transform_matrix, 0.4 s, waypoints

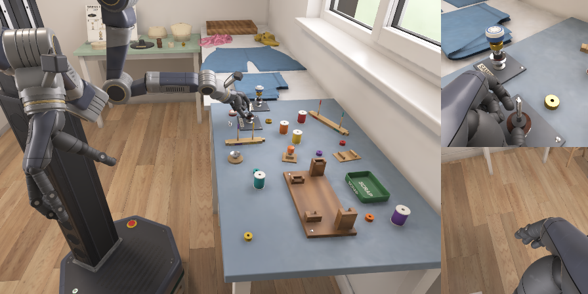R 347 -275 255, 52 20 -83, -15 -94 -32, 96, tips 15 -12 123, 21 106 124, 4 106 125, -13 107 122, -28 104 102. L 410 455 40, 57 4 -82, 8 -100 0, 14, tips 17 -27 106, 18 -67 108, 7 -44 74, -10 -41 66, -21 -39 60. Base. Camera 704 -524 591, -32 76 -57, 92 39 -1
right matrix: 0.838 -0.149 0.525 0.347 -0.289 -0.937 0.196 -0.275 0.463 -0.316 -0.828 0.255; gripper: 0.096; thumb: 0.015 -0.012 0.123; index: 0.021 0.106 0.124; middle: 0.004 0.106 0.125; ring: -0.013 0.107 0.122; little: -0.028 0.104 0.102
left matrix: 0.820 0.083 0.567 0.410 0.070 -0.997 0.044 0.455 0.568 0.003 -0.823 0.040; gripper: 0.014; thumb: 0.017 -0.027 0.106; index: 0.018 -0.067 0.108; middle: 0.007 -0.044 0.074; ring: -0.010 -0.041 0.066; little: -0.021 -0.039 0.060
base: 0.000 0.000 0.000

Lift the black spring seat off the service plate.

right matrix: 0.838 -0.149 0.525 0.347 -0.288 -0.938 0.195 -0.275 0.463 -0.315 -0.829 0.254
left matrix: 0.819 0.083 0.568 0.417 0.070 -0.997 0.045 0.456 0.570 0.003 -0.822 0.030; thumb: 0.018 -0.026 0.106; ring: -0.010 -0.041 0.065
